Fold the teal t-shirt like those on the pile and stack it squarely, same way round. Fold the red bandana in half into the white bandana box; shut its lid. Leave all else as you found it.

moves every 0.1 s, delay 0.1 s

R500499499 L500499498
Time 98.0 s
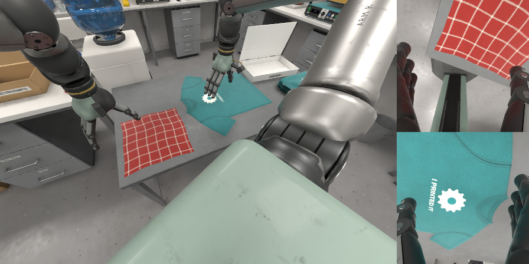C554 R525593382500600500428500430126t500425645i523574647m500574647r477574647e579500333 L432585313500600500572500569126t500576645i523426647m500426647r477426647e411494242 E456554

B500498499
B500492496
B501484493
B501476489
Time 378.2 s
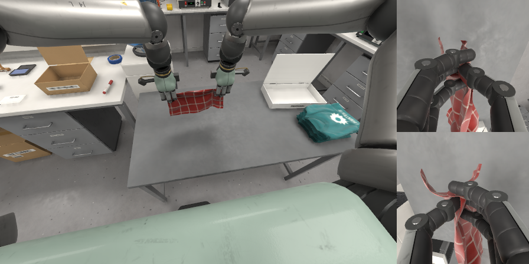C555 R524600377495597525516525405000t500491643i523492642m500509648r477501645e586512317 L466600367496597525484474595000t500504644i523506641m500487647r477502644e419512298 E490555

L498499501
hold
R500500499
hold
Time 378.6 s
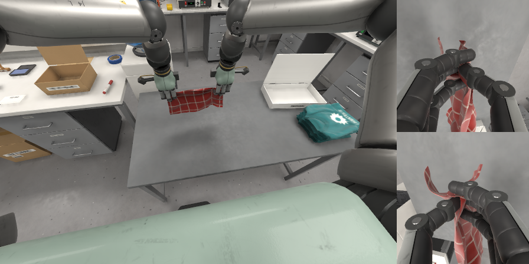C555 R524600378495597525517526405000t500491643i523492642m500509648r477501645e586512317 L466600368496597526484474595000t500504643i523506641m500487647r477502644e419512298 E490555

hold
hold
hold
hold
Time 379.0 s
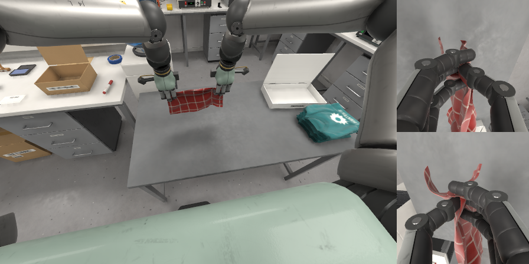C555 R524600378495597525516526405000t500491643i523492642m500509648r477501645e586512317 L466600368496597526484474595000t500504643i523506641m500487647r477502644e419512298 E490555

hold
hold
hold
hold
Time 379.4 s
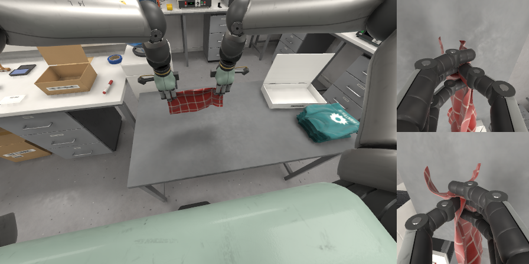C555 R524600378495597525516526405000t500491643i523492642m500509648r477501645e586512317 L466600368496597526484474595000t500504643i523506641m500487647r477502644e419512298 E490555

hold
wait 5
R499499502502500500500 L498500502502499500500
R499499506504500500500 L498500505504499501500
R498500508505500500500 L497500508505500501500
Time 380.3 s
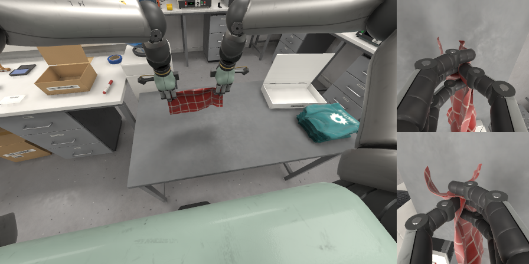C555 R524600379495596527517528405000t500491643i523492642m500509648r477501645e586512318 L466600369495596528483472595000t500504643i523506641m500487647r477502644e419512298 E490555

R498500510506500501500 L497499510506500501500
R498499511508500501500 L497499511507500501500
R498499512508500501500 L497499511508500501500
R497499513508500502500 L496499512509500501500
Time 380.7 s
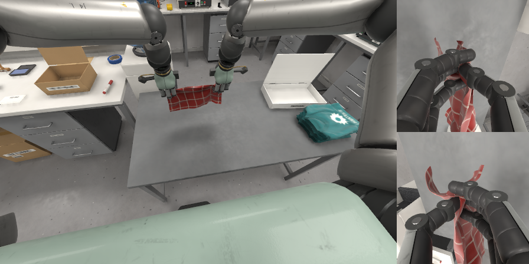C555 R523599384494593536516537408000t500491643i523492642m500509648r477501645e587513318 L465599374494593536485463592000t500504643i523506641m500487647r477502644e419512298 E490555

R497499514508500502500 L496500513509500501500
R498499514509500501500 L496500513508500501500
R498499513509500501500 L497500513508500501500
R498499512508500501500 L497499512508500501500
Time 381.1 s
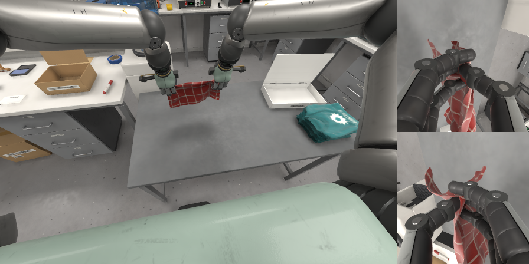C555 R522599391492588547515548414000t500491643i523492642m500509648r477501645e588515318 L464599380492588547485452587000t500504643i523506641m500487647r477502644e418513298 E490555

R498500510507501501500 L497499510507500501500
R498500509506501501500 L497499508506499501500e503500501
R498500507505500501500 L497499507505500501500
hold
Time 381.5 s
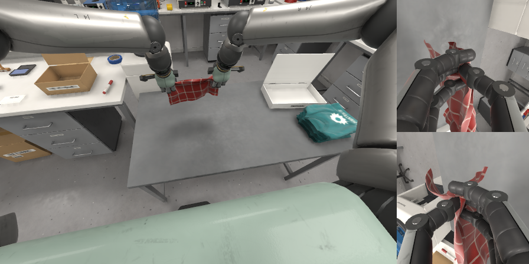C555 R521599396491583555514556418000t500491643i523492642m500509648r477501645e588516319 L463599385490583555486444582000t500503643i523506641m500487647r477502644e419513298 E490555

R500500500
L499500499501499500500
hold
hold
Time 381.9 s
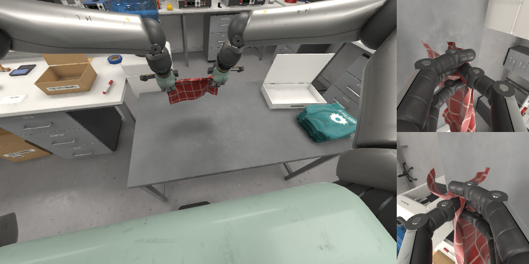C555 R521599396490582556514557419000t500491643i523492642m500509648r477501645e588516319 L463599386490582557486443581000t500503643i523506641m500487647r477502644e419513298 E490555

hold
B500498500
B501493499
B502486498
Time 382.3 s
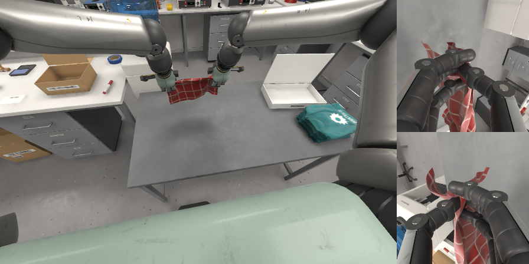C555 R521599396490582556514557419000t500491643i523492642m500509648r477501645e589517319 L463599386490582557486442581000t500503643i523506641m500487647r477502644e420513299 E490555

B503479497
B503472496
L502499499500500500500 B504466495
L502499499 B504461494
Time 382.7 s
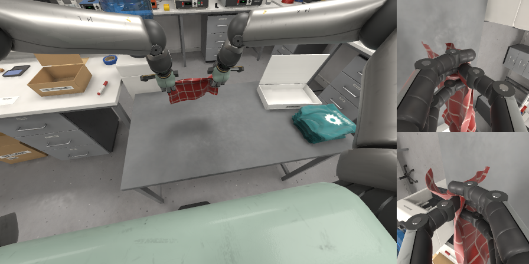C555 R521599396490582556514557419000t500491643i523492642m500509648r477501645e591517319 L463599386490582557486443581000t500503643i523506641m500487647r477502644e422513299 E490555

B505454493
B506449493
B507444492
B507440491
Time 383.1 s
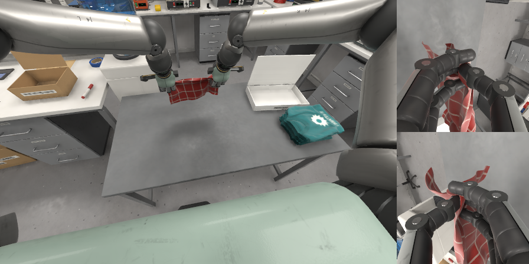C555 R521599396490582556514557419000t500491643i523492642m500509648r477501645e592517320 L463599386490582557486442581000t500503643i523506641m500487647r477502644e423513300 E490555

B507437491
B507435491
B507432490
B508430490
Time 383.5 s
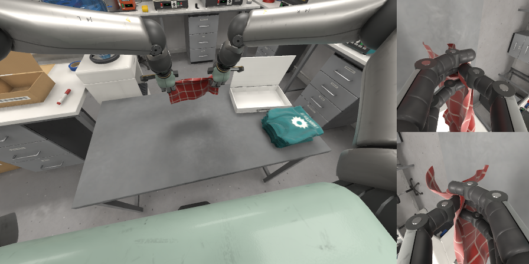C555 R521599396490582556514557419000t500491643i523492642m500509648r477501645e592516319 L463599386490582557486443581000t500503643i523506641m500487647r477502644e423513300 E490555

B508431490
B508430490
B507431490
B507433490
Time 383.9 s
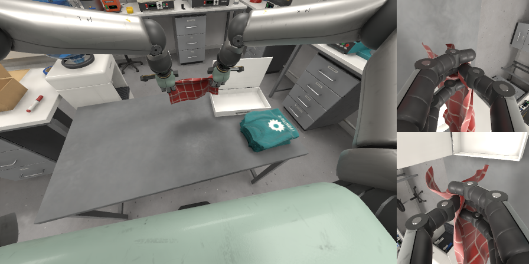C555 R521599396490582556514557419000t500491643i523492642m500509648r477501645e592516319 L463599386490582557486443581000t500503643i523506641m500487647r477502644e423513300 E490555

B507435490
B507438491
B507442492
B507446492
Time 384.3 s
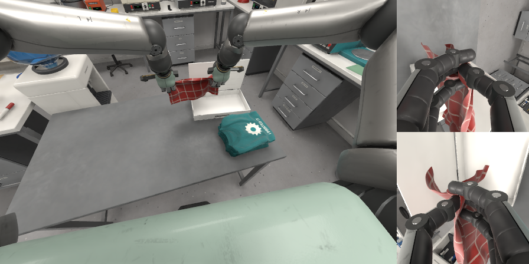C555 R520599396490582556514557419000t500491643i523491642m500509648r477501645e590517319 L463599386490582557486443581000t500503643i523506641m500487647r477502644e421513299 E490555

B506450493
B505456494
B504461495
B504468495
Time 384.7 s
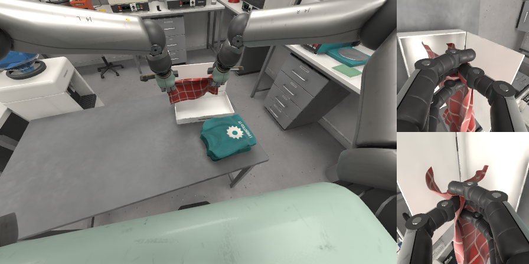C555 R520599396490582556514557419000t500491643i523491642m500509648r477501645e589516319 L462599386490582557486443581000t500503643i523506641m500487647r477502644e420513299 E490555

B503474496
B502480497
B501487498
hold
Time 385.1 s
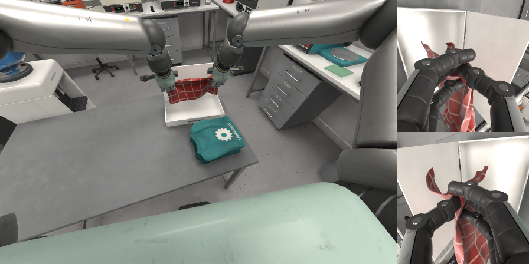C555 R520599396490582556514557419000t500491643i523491641m500509648r477501645e587516319 L462599386490582557486443581000t500503643i523506641m500487647r477502644e419513298 E490555

hold
hold
hold
hold
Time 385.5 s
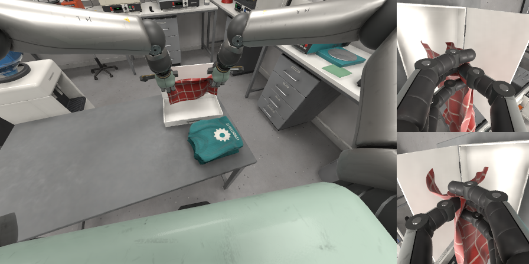C555 R520599396490582556514557419000t500491643i523491641m500509648r477501645e588517319 L463599386490582557486442581000t500503643i523506641m500487647r477502644e419513299 E490555

hold
hold
hold
hold
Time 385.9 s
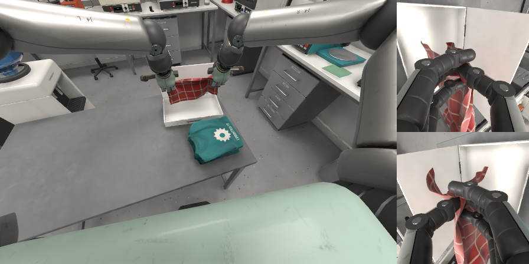C555 R521599396490582556514557419000t500491643i523491641m500509648r477501645e588517319 L463599386490582557486443581000t500503643i523506641m500487647r477502644e419513298 E490555

hold
hold
R499502500 L499502500
R499506502 L499506502
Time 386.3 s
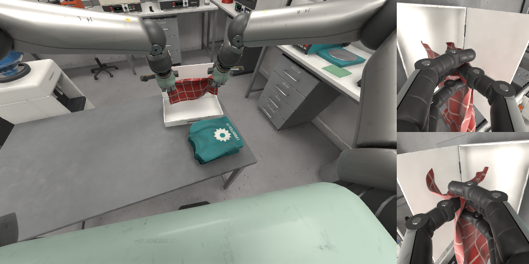C555 R521599396490582556514557419000t500491643i523491641m500509648r477501645e588517319 L463599386490582557486442581000t500503643i523506641m500487647r477502644e419514299 E490555

R499508503 L498508503
R498507504 L497508503
R498507504500499500500 L497508503
R498508504 L497508504
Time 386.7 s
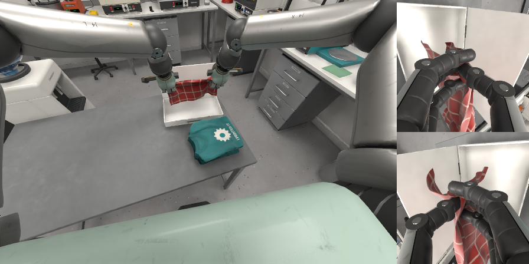C555 R520603398490582556514557419000t500491643i523491641m500509648r477501645e586519320 L462603388490582556486443581000t500503643i523506641m500487647r477502644e420516300 E490555

R499508504 L498508505
R499508506 L498508505500499500500
R498507507 L498508506
R498507507501500500500 L497507507
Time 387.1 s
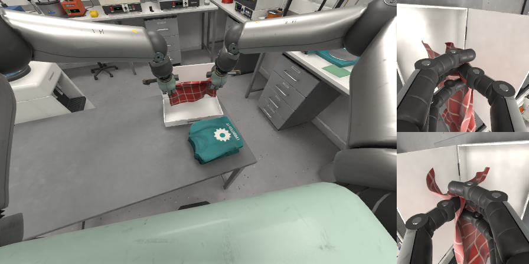C555 R519607401490582556515557419000t500491643i523491641m500509648r477501645e584522322 L462607391489582556485443581000t500503643i523506641m500487647r477502644e421519302 E490555

R498506507 L497506508
R497505509 L497505508
R497503511 L496504510501500499500
R497503512 L496503513
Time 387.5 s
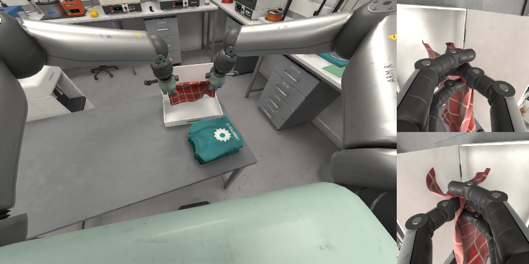C555 R518610405490582556515557419000t500491643i523491641m500509648r477501645e581524324 L461610395489582556485443581000t500503643i523506641m500487647r477502644e422522303 E490555

R497503514501500500500 L496503514
R497502516 L497503515501500500500
R497502517502500500500 L497502516
R497502516 L496502516501500500500
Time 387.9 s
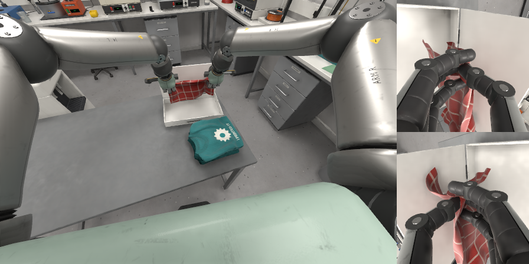C555 R517612412490582557515558420000t500491643i523491641m500509648r477501645e577527325 L459612402490581557485442580000t500503643i523506641m500487647r477502644e426526305 E490555

R497502515 L497503515502500500500
R497502515501500501500 L497503515
R498504512502500501500 L497504512502500500500
R498505510502500500500 L498505510
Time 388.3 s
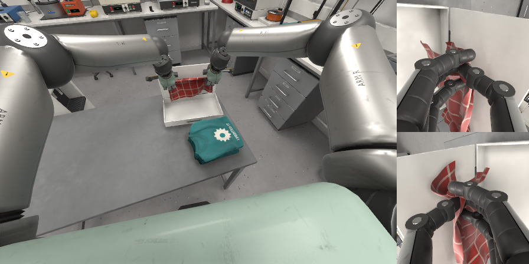C555 R516613420489581558514559421000t500491643i523491641m500509648r477501645e573530327 L458613409490581558485441579000t500503643i523506641m500487647r477502644e430530306 E490555

R499508507502500500500 L498508506e505517504
R499512504 L498512504502500501500
R499515502 L498516503
R499517501501500500500e496519504 L499517501
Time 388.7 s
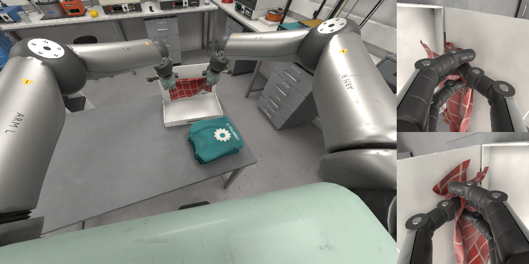C555 R515618423489580560514561422000t500491643i523491641m500509648r477501645e571534328 L458618412489579560486439578000t500503643i523506641m500487647r477502644e431536308 E490555

R500516497 L499516497
R502515492 L500514492
R502512489500500500500 L501513488499500499500
R502512487499500500500 L501512486
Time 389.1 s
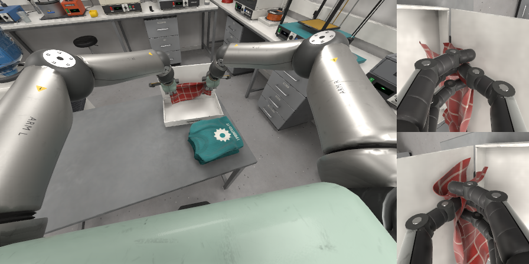C555 R515626421489579560514561422000t500491643i523491641m500509648r477501645e573539328 L458626411489579560486439578000t500503643i523506641m500487647r477502644e430539308 E490555

R502511487498500500500 L501511486498500499500
R502511487497500499500 L501511487497500500500
R502511488497500499500 L501510488497499500500
R502511488497500499500 L501510488497499499500
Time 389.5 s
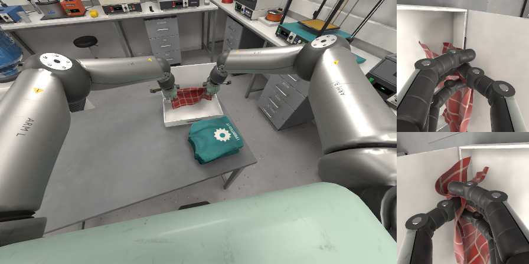C555 R516631416490581557515558420000t500491643i523491641m500509648r477501645e574540328 L459631406490581557486442580000t500503643i523506641m500487647r477502644e428541308 E490555

R502509488497500500500 L501510488497500499500
R501508488496500500500 L500509488497500499500
R502508489496501499500 L501509488496500499500
R502508489497501499500 L501509488496500499500
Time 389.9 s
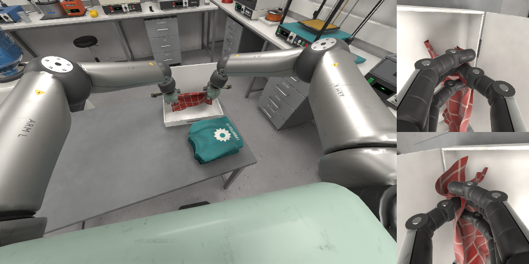C555 R517636412490584553515554417000t500491643i523491641m500509648r477501645e575541328 L459635401490584553484446582000t500503643i523506641m500487647r477502644e427542308 E490555

R502508489497500499500 L501508489496500500500
R502508490496500499500 L501507490496500500500
R502508490496500499500 L501507490496500499500
R501508490496500500500 L501507490496500499500
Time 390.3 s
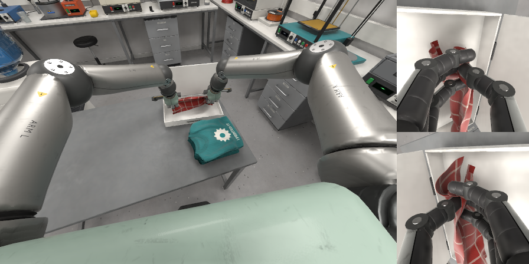C555 R518640408492587548516549414000t500491643i523491641m500509648r477501645e575543329 L460640397491587548484451586000t500503643i523506641m500487647r477502644e427543308 E490555

R501507490496500500500 L500507490496500499500
R502506490496500499500 L501507490496500499500
R502505490496500499500 L500506490496500499500
R501505491496500499500 L500506491496500499500
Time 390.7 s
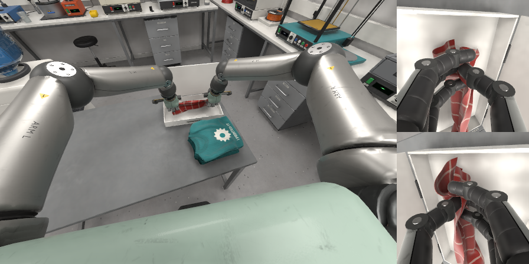C555 R519643404492590543516544412000t500491643i523491641m500509648r477501645e575544329 L461643393492590543484456589000t500503643i523506641m500487647r477502644e427545308 E490555

R501505492496500499500 L500505492496500499500
R501505492496500499500 L501504492496500500500
R501504492496500499500 L501504492496500500500
R501503493496501499500 L500504492496500499500
